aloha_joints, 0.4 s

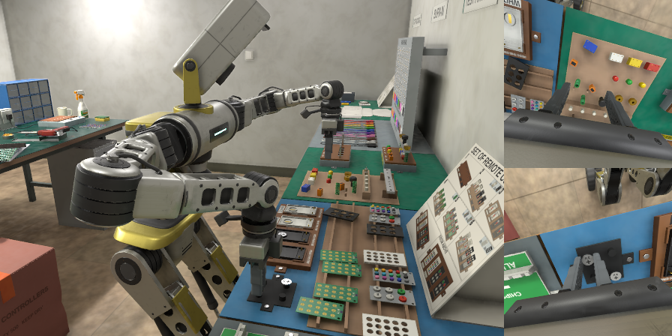R joints 107 71 -120 136 -96 76 -120, 301 -256 829, -1 0 -100, -6 100 0, 20. L joints 87 86 -73 117 96 -103 37, 341 385 944, 0 0 -100, -8 100 0, 63. Torso joints 330. Base. Camera 518 -908 1300, -32 90 -30, 94 33 -1
[1.523, 1.494, -1.275, 2.041, 1.682, -1.791, 0.643, 0.58, 1.876, 1.238, -2.102, 2.368, -1.671, 1.333, -2.091, 0.19, 0.330, 0.000, 0.000, 0.000]

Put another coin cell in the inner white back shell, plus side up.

[1.525, 1.493, -1.273, 2.039, 1.684, -1.795, 0.643, 0.57, 1.962, 1.186, -2.094, 2.389, -1.582, 1.359, -2.041, 0.18, 0.328, 0.000, 0.000, -0.001]
